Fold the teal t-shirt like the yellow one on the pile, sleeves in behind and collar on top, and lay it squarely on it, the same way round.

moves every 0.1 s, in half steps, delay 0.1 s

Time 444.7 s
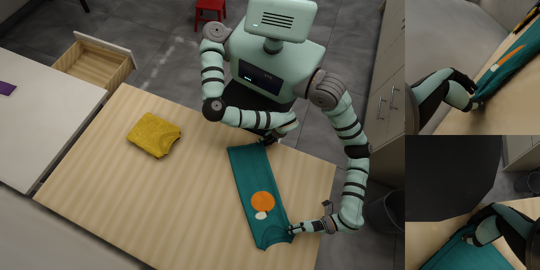C563 R563742359431571486569571514023t512521605i518557606m504557605e507680365 L581742266441580488578560516022t512478604i518444605m503444605e653717339

R511494505500502492500t500499500i500502500m500501500 L511494505501502496500t500502500i500498500m500498500
R511494505500502492500t500496500i500505500m500504500 L510492503499502496500t500504500i500496500m500496500
R510494503500500492500t500498500i500502500m500501500e498498499 L510492503499500496500t500502500i500498500m500498500
R511494503503500490500t500496500i500503500m500503500e498492499 L511492503502498494500t501503500i500497500m500497500
R511492503503500489500t500498500i500501500e496494501 L513492506502500492500
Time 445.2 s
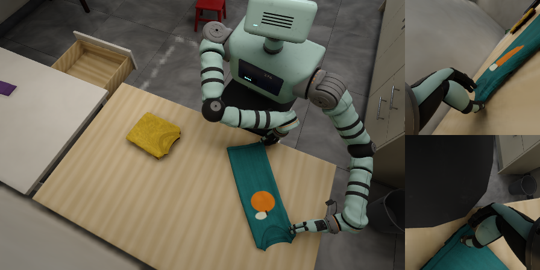C563 R566742360436576488575565514032t512517605i518562605m503562605e506680365 L585742266444582489581557516032t512483605i518438605m503438605e656714339

R511490505502500486500t500496500i500504500m500504500e490496499 L513490506500500492500t500504500i500497500m500496500
R511490505503500484500t500498500i500502500m500502500e485498500 L513490506501500490500t500502500i500498500m500498500
R510490503503500484500t500496500i500504500m500504500e483500501 L510488503503500490500t500504500i500496500m500496500
R506488502503500484500t500498500i500502500m500502500e479500502 L507486504503500489500t500502500i500498500m500498500
R503486503503500482500t500495500i500504500m500504500e475494501 L505486504502500488500t500505500i500496500m500496500
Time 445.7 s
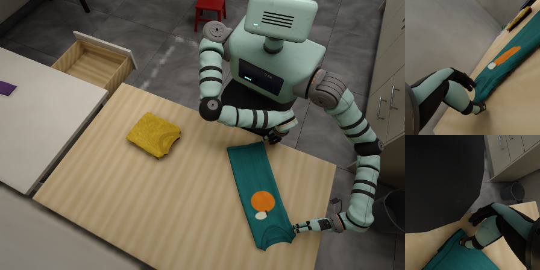C563 R570740360448585490583553516041t512513605i518566605m503566605e502679366 L588740267452587491585549517041t513487605i518434605m503434605e660708338

R499484504504500480500t500498500i500502500m500501500e471486500 L501484502502500488500t500502500i500498500m500498500
R499480504504500480500t501495500i500504500m500504500e466484500 L499478502502500488500t500505500i500496500m500496500
R498478501504500478500t501498500i500502500m500502500e466486502 L499476502502500486500t500502500i500498500m500498500
R498474501505500476500t500495500i500505500m500505500 L499472504503500484500t500505500i500495500m500496500
R498472501503500476500t500498500i500502500m500502500 L499470504503500484500t500502500i500498500m500498500
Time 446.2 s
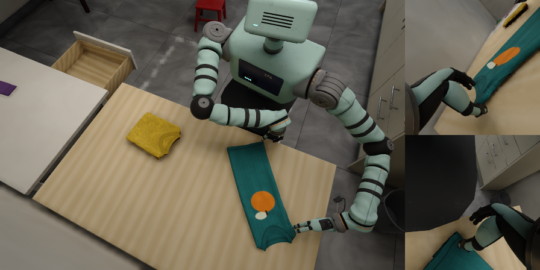C563 R571736360463593493591538518049t513509605i518570605m503570605e495676366 L589736267462592492590539518049t512492605i518430605m503430605e662701336

R498470501503500476500t500495500i500505500m500505500 L498468501503500484500t500505500i500495500m500495500
R497470503505500476500 L498468501503500484500i500497500
R497480503505500485500 L499478504
hold
hold
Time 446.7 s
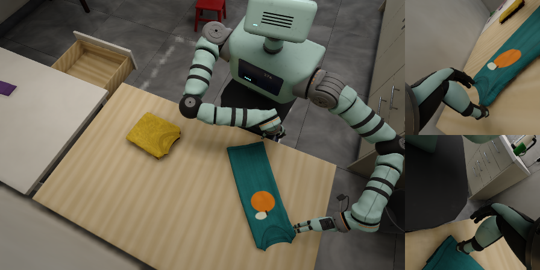C563 R570730360483598497597517519060t513503605i518576606m503576605e485680369 L589730267474597494595526519060t512497605i518425605m503424605e665691331

hold
R495498496498502499500t500497500i500503500m500503500 L498496506501504498500t500503500i500497500m500497500
R490498493498506499500 L495496509501508498500
R486496490501510498500 L494496513499510498500
R483496487501512498500 L495496517499512498500
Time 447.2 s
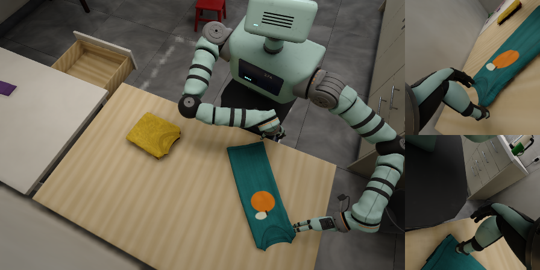C563 R569730359483599497597517516065t513501605i518578606m503578605e483680370 L589730268475597496596525515065t512499605i518422605m503422605e664690330

R480498482499514498500 L494496521499514498500
R479498479497518497500 L491496524499516496500
R476496476499520498500 L490496526497520495500
R471496472499522498500 L489496528497522495500
R470498468497524497500 L486496531498524493500
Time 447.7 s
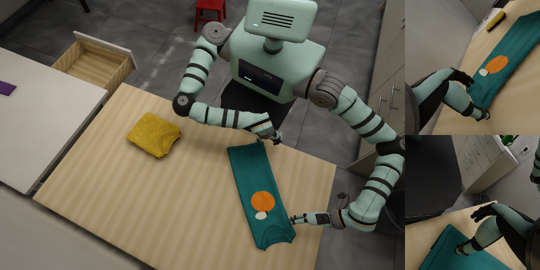C563 R563730353485599499599515500066t513500605i518579606m503578605e477680372 L587730274478598498598522500066t512500605i518422605m503421605e663690329

R469498466497526495500 L486494533498528493500
R467498463497530495500 L486496533498530493500
R467498463497530495500 L485496535498530493500
R467498463497530495500 L485496535498530493500
R470496462497530495500 L485496535498530493500
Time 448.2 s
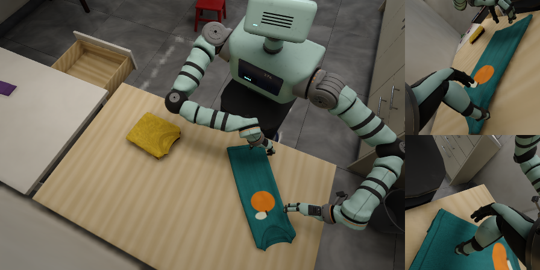C563 R555730342490599501596510474066t513500605i518579606m503578605e469681376 L583730282485599500595515473066t512500605i518422605m503421605e661688326

R474496463497530495500 L486496533498530493500
R473498465497530495500 L486496533498532491500
R475498465497530495500 L486498531498532491500
R475498463497532497500 L484498531498530493500
R477498464497532497500 L484496531498530493500
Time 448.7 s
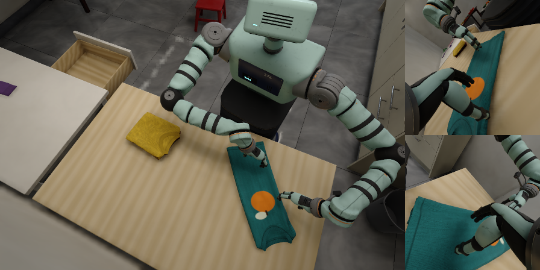C563 R548730332494600501586505450066t513500605i518579606m503578605e466682378 L580730290492600502585508449066t512500605i518422605m503421605e657687321

R481496465497530495500 L486496531498530493500
R483496468497530495500 L485496529498530493500
R483498466497530495500 L483498528498530493500
R484500464497530497500 L485498529497530495500
R486500464498528499500 L485500529499528498500
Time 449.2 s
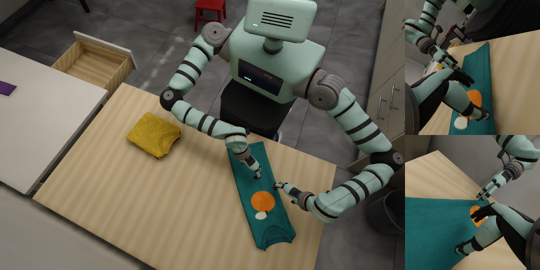C563 R543730321499600501566501425066t513500605i518579606m503578605e467683379 L575730298499600501565501424066t512500605i518422605m503421605e650687315

R489502461498528499500 L485504529500528500500
R489508459498528499500 L483506530500528500500
R491512460498528499500 L483510528500528500500
R491512462498528499500 L483512528500528500500
R493514467500528500500 L484514525500528500500
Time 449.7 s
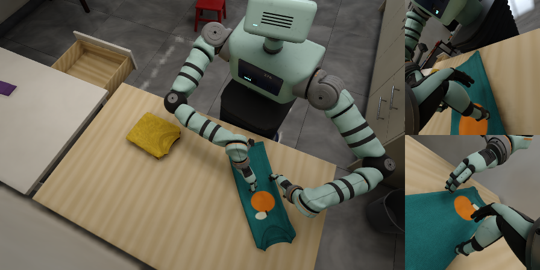C563 R540733309500600500543500410066t513500605i518579606m503578605e472684376 L571733305500600500542500409066t512500605i518422605m503421605e643690312

R495516474499526502500 L487516521500526500500
R497516482498526501500 L492516514500524500500
R498514491498522499500 L495514509500522500500
R501512498498512499500 L498512506500514500500
R500512500 L501514504
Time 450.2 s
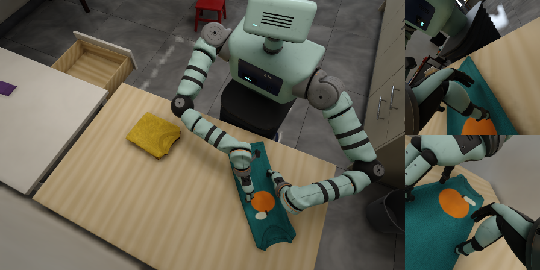C563 R539738303500600500521500402066t513500605i518579606m503578605e477687374 L568738309500600500521500402066t512500605i518422605m503421605e638694310

R499514502 L499512504
R499512504500500500500 L499510502
R501510504 L499510502
R501508502 L499508502
R499504502 L501506502
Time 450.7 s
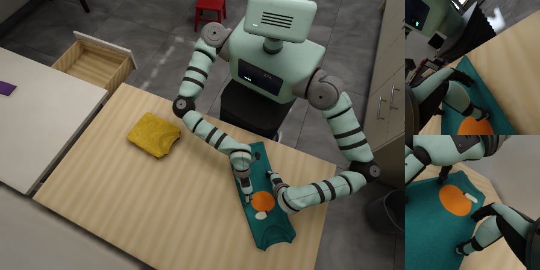C563 R539742303500600500521500402066t513500605i518579606m503578605e478690375 L568742309500600501520501402066t512500605i518422605m503421605e637696311

R499502504 L501502502
R499500504 L499500502
R499498502
hold
hold
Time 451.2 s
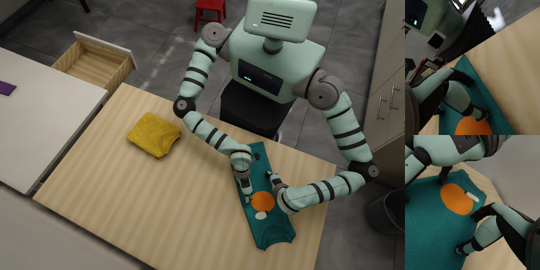C563 R539743303500600500521500402066t513500605i518579606m503578605e478690375 L568743309500600500520500402066t512500605i518422605m503421605e637697311

hold
R499500504 L499498502
R499502504 L499500502
R499502502 L499502504
R499504502 L501502504
R499504502 L501500502
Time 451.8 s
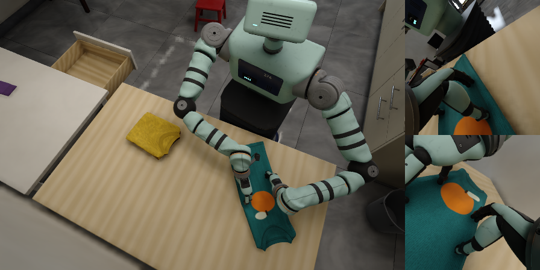C563 R539744303500600500521500402066t513500605i518579606m503578605e478691375 L568744309500600500520500402066t512500605i518422605m503421605e637697312

R501502504 L499500502
R499502504
R499502502
L499500502
hold
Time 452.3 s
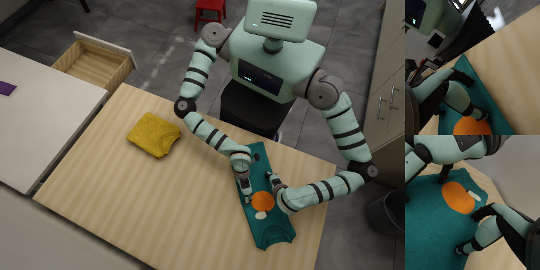C563 R539745303500600500521500402066t513500605i518579606m503578605e479692375 L568745309500600500520500402066t512500605i518422605m503421605e637698312

R499502502 L499500502
Rt500500499 L501500502i500499500
L501500502
L499500502t501500500
R499504502i499500499 L499502502
Rt500502500i499498499m500499500 Lt501498500i500502500m500502500
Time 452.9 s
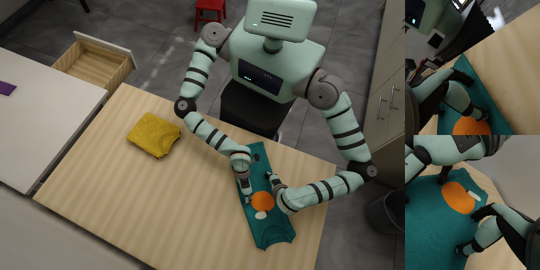C563 R539745303500600499521499402066t513500604i518579605m503578605e479692375 L568745309500600501520501402066t512500605i518422605m503422605e637698312

R499502504t500508501i500497500m500498500 Lt501488501i500507501m500504500
Rt500514501i500493501m500495500 Lt501474499i499516500m500509500
Rt500512500i500494501 Lt502468496i499520499m500511499
Rt501511500i500494501m500496500 Lt502472494i500518497m500511498
Rt501511499i500493500m500495500 Lt502482494i500516496m500514498
Rt501508500i500494500 Lt500494498i500509498m500510500
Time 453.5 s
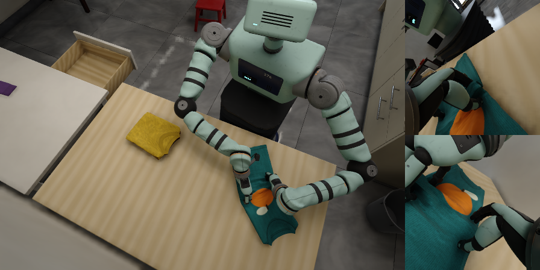C563 R539745303500600500521500402051t513511604i518573606m503574605e479692375 L568745309500600501520500402018t514469601i517442604m503435604e637698312

Rt500503500i500496500 L499500502t500505502i500501500m500503501
Rt500496500i500500499m501500500 Lt499517504i500489502m500492502
Rt500492501i500502500 Lt499524504i500483502m500487502
Rt500491500m500501500 Lt499523502i500483501m500487501
Rt500491500 Lt499520500i501486500m500489500
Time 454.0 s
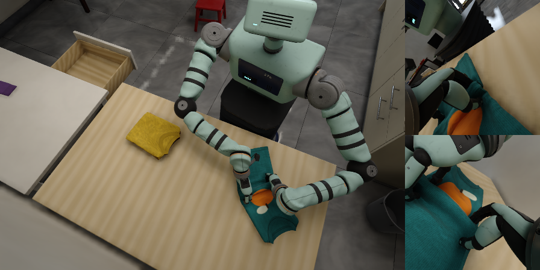C563 R539745303500600500521500402047t513512605i518571605m504571605e479692375 L568745309500600501520501402036t513483604i517435605m503433605e637698312

Rt500492500i500502500m500501501 Lt500515499i501490499m500492500
Lt500510499
Rt499500500i500499500m500498501 Lt501500500i500501500m500501501
Rt500511500i500494500m500497500 Lt501490501i500507501
Rt501524497i499486499m500493499 Lt502473498i499518500m500509500
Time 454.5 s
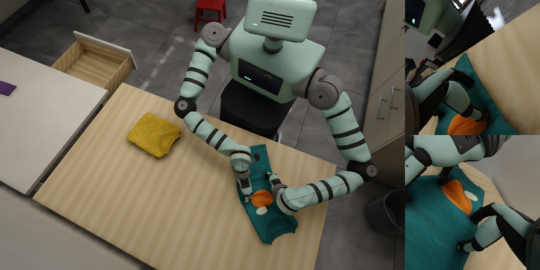C563 R539745303500600500521499402054t513505604i518571605m503571605e479692375 L568745309500600501520501402060t512498604i518425605m503426605e637698312

Rt503535492i499478497m500489498 Lt503459491i499526496m500514498
Ri500481496m500489498 Lt504458485i499528492m501517496
Rt501513496i500488497m500491499 Lt502474489i500521493m501515497
R499502502t499499501i500495499 Lt501492497i500512497m500509499
Rt499496502i500498500m500498501 L501500502t500499501i500508499m500504501
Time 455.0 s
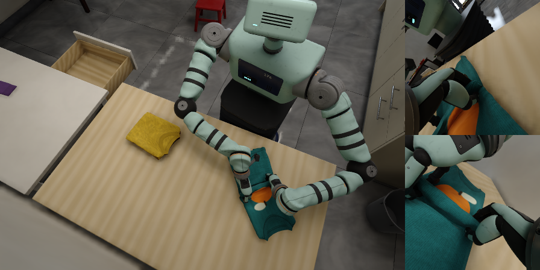C563 R539746303500600500521500402008t515535600i517554603m503557603e479692375 L568746309500600501520501402006t515464599i517446603m504444602e637699312

R499502504t499495503i500499501 Lt499503502i500505500m500502501
Rt499495502i500500501m500499501 Lt499503502i500503500m500502501
Rt499495502i500500501m500500501 L500502500t499503501i500502500
Rt499493502i500503501m500502501 Lt499505502i500498501m500498501
Rt499488502i500508501m500506501 Lt499512502i500491501m500493501
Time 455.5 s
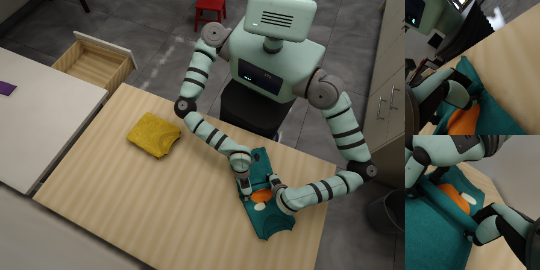C563 R539745303500600499521499402014t513529603i517554604m503557604e479692375 L568746310500600501520501402011t514470603i517448604m504445604e637699312

Rt499485502i500512501m500509501 Lt499517502i500487501m500489501
Rt500485501i500512501m500509501 Lt499516501i501487501m500489501
Rt500487501i500510501m500507501 Lt500515501i501489501m500491501
Rt500489500i501508500m500505500 Lt500512501i501491501m500494501
R499504502t500491500i501507500 Lt500510500i500493500
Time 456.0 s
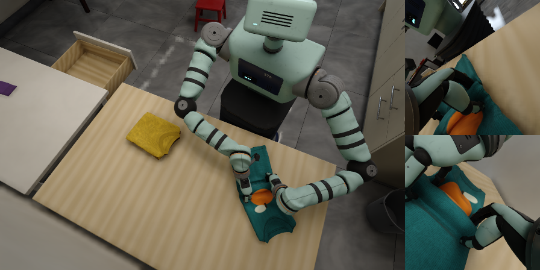C563 R539745303500600499521499402040t513513604i518565605m503566605e479692375 L568745309500600500520500402040t513487604i518434605m504434605e637698312

Rt500496500i501503500m501500500 L502502501t500501500i500499500m500501501
R499502502t501509500i500495500m500498500 Lt501491499i500504499m500501500
Rt502526495i499485498m500492499 Lt502476496i500514498m500506499
Rt504539487i499476494m500488497 Lt504463488i499523494m500511497
Rt504538483i499475491m500486496 L499502502t504463483i499525492m500514496
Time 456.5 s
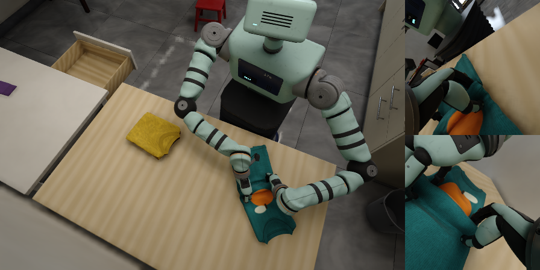C563 R539746303500600500521500402011t514533600i517554603m504559603e479692375 L569746309500600501520501402014t514469601i518445603m504439604e637698312

Rt502520491i500484495m500490498 Lt502478490i499517495m500511498
R499500504t501509497i500489497m500496500 Lt501489496i500512497m500505500
Rt500503500i500493499m500498501 L499500502t500495500i500508499m500502501
R499502502t499499501i500495500m500499501 L499502502t500499501i500505500m500501501
Rt499497502i500497500 Lt499501501i500503500
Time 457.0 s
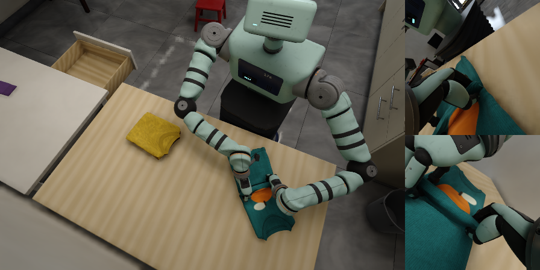C563 R539746303500600499521499402005t515536601i518552604m503554604e479692375 L568746309500600501520501402007t514466601i517448604m504445604e637698312

Rt499497502m500500501 L501504502t499501501i500502500m500500501
Rt499495502i499500500m500501501 Lt499503501i501500500m500499501
Rt499491502i500504501m500504501 Lt499508502i501496501m500497501
Rt499487502i500507501m500505501 L500504500t499512502i500493501m500495501
Rt499488502i500507501m500506501 Lt499512502i500492501
R498502501t499489501i500507501m500505501 Lt500512501i500492501m500495501
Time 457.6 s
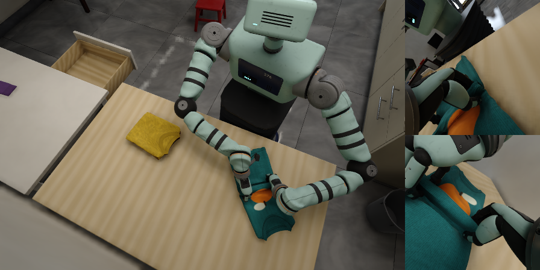C563 R539745303500600499521499402019t513525604i517555605m503557605e479692375 L568745309500600500520500402018t513474603i517445604m504443604e637698312

Rt499490501i501506501m500504501 Lt500511501i500493501
Rt499491501i501506501 L500502500t500510501i500494501m500496501
Rt500498501i500501501m500499501 Lt500503501i500499501m500500501
Rt501510498i500495499m500498499 Lt501488498i500506499m500503500
Rt502524493i499486496m500493498 Lt503472491i500516495m500508497
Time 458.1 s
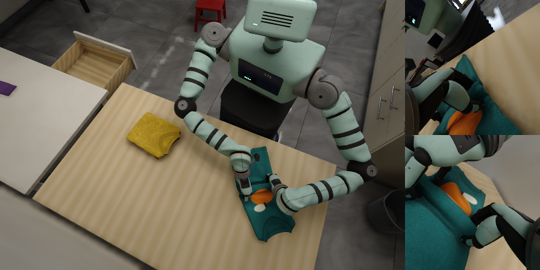C563 R539745303500600500521500402025t513520604i518558605m503559605e479692375 L568745309500600500520500402025t513480604i517442605m504441605e637698312

R499502502t504533486i499480492m500489496 Lt505462482i499524490m500513495
Rt504528486i499481492m500490496 Lt504471484i499520491m500511496
R499500504m500492497 L501500504t503477488i501518493m500508498
Rt503520491i500485495m500495499 Lt504479489i503516494m500506499
R499502502t502516493i501487496 L499502502t502482492i499514495m501505499
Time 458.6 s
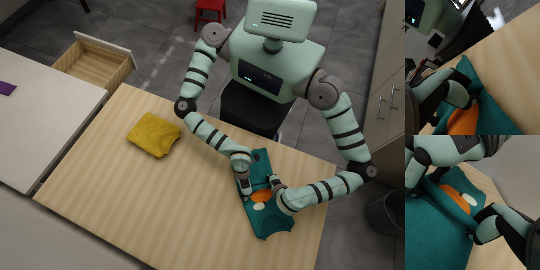C563 R539746303500600500521500402004t513535601i515551603m503551603e479692375 L568746309500600500520500402004t515466601i522450603m503448603e637698312

Rt502512496i502490498m501497500 Lt500487495i495509497m500504499
Rt501507498i502493498 L501504502t500493498i497506499m500503500
R498504501t501504499i501495499m500498500 Lt500496500i499505500m500502501
R499506502t500502500i500497500m500499501 L500504500t500498500i500503500m500501501
Rt500504499i500496499m500498500 Lt501495499i500504499m500502500
Rt501514494i500489496m500495498 Lt502485494i500510496m500505498
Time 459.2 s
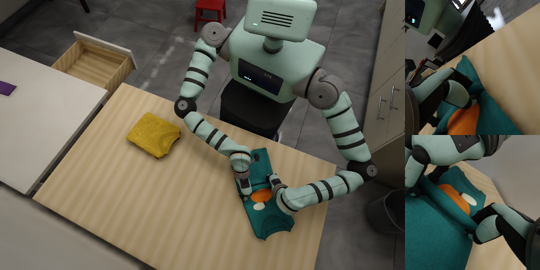C563 R539746303500600499521499402004t514534602i518550604m503551604e479692375 L568746309500600501520501402005t513467603i518450604m503449604e637698312

Rt503525487i499482492m500491496 L500504500t503476489i499516493m501508497
R499504502t504531481i499477489m500489495 Lt505468481i499522489m501512495
Rt504531481m501489495 Lt505468480i499523488
Rt505531480i500476488m501489495 Lt505468480i500524488
Rt505532480m501488495 Lm500512494
Lt505468479i499525487
Ri499475487 Lt505467479m501513494
Rt504533479i498475487m500487494
hold
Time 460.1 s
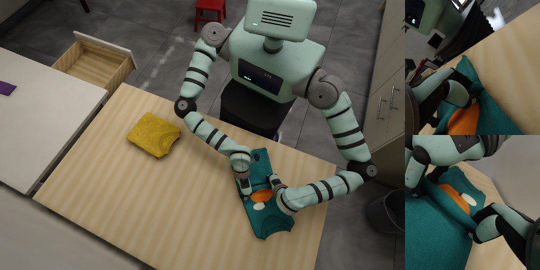C563 R539745303500600499521499402003t514534602i518549605m504550605e479692375 L568745309500600501520501402003t513466602i517450605m503450604e637698312

Lt505467479
hold
Ri498474487
hold
Ri498474486
Rt505535478m502487494
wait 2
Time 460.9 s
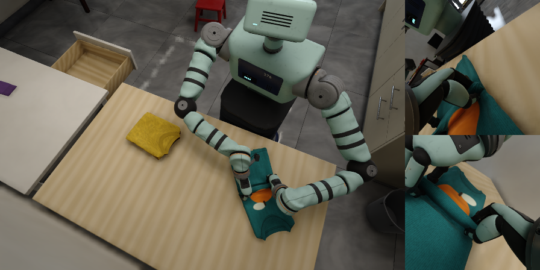C563 R539745303500600499521499402002t514534603i518549605m500548605e479692375 L568745309500600501520501402003t513466602i518450605m504450604e637698312

Ri498474486
L501502502
R499502504 L501498502498498499500
R499496504501500502500 L502494501
R499490502i498473485 L500488500
R501482502502500501500 L499480502i498526487
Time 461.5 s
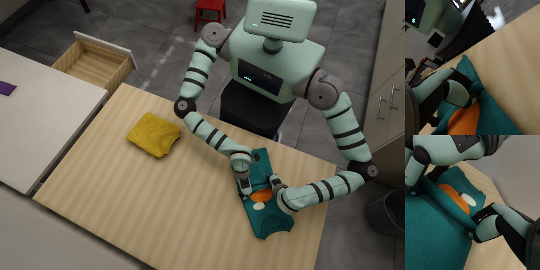C563 R539745303499600500521500402002t514534603i518549605m500548605e479691375 L569744309500600500521500402003t513466603i518450605m504450604e637698312

R499476504 L499474504
R499472504 L501472504500498500500
R499468502 L501470504i498526486m500514494
R499466502 L499466502
R499464502 L499462502t505466478
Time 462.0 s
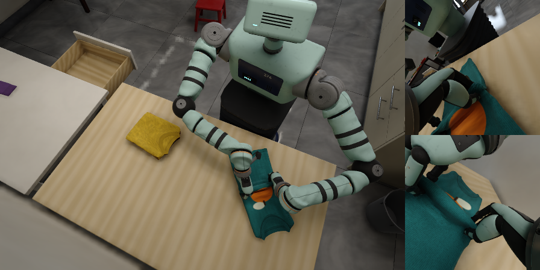C563 R539738303499600501521501402002t514534603i518549605m500547604e478688374 L569738309500600500522500402003t514466603i518450605m505451605e638694310

R499460502 L499460504
R499458502 L501458502
R501456504500498500500 L501458502
R499456502 L501456504
R499458502 L499458504500498500500
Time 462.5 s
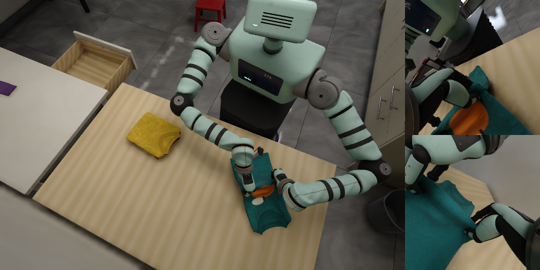C563 R539727303499600501522501402002t514534603i518549605m500547604e476681373 L569726310500600500522500402003t514466603i518450605m506451605e639685308

R499458502 L499458502
R499458502m504488494 L501458504
R499458502500498500500 L501458504500498500500
R499458502m503487493 L499460504
R499458502500496500500t504535477 L497458503500496500500
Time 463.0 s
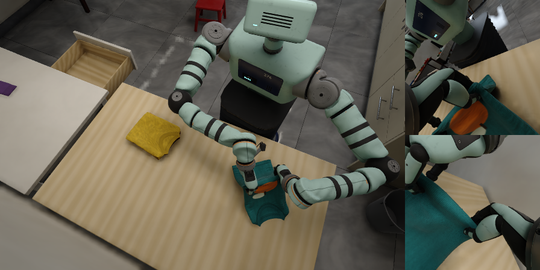C563 R539717302499600501523501403002t515534603i518549605m504548605e475676372 L569716310500600500523500403003t514466603i518450605m506451605e640679307

R498458501500494500500 L496458507500494500500
R498456499500492500500 L495458509500494500500
R496456499500492500500 L495458509500492500500
R496458499498490499500 L493458510500490500500
R496460499498488499500 L493460510500488500500i498526486
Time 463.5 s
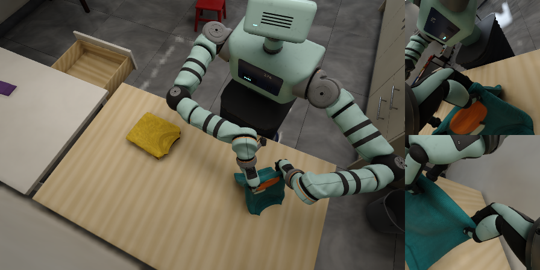C563 R538706302499600501529501404002t517534603i518549605m508548605e475670371 L568706311500600500529500404003t514466603i518450605m506451605e640673306

R496464499500488500500 L493462510500486500500
R496466499500488500500 L493466510500486500500t505465478m498514493
R496468499500486500500 L492470512500486500500
R499472498501484498500 L490472514500484500500
R499476496501480498500 L490474514500482500500e500500500
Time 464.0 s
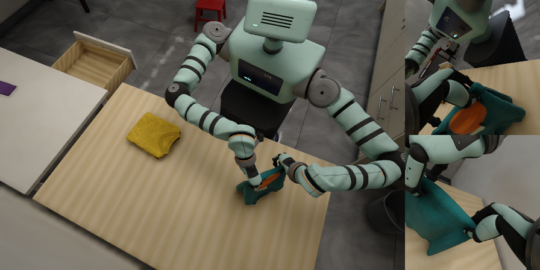C563 R537696300500600501542501409002t517534603i518549605m508548605e474665371 L565696314500600499543499410003t512467603i518451605m500451605e641667306

R499478496500478500500 L487476515500478500500e504500501
R499478496500478500500 L487480517502476501500i498527485
R499478496498476499500 L487480517499476502500
R501478496498476499500 L487480515499476502500
R501480496500478500500 L487480515500478500500
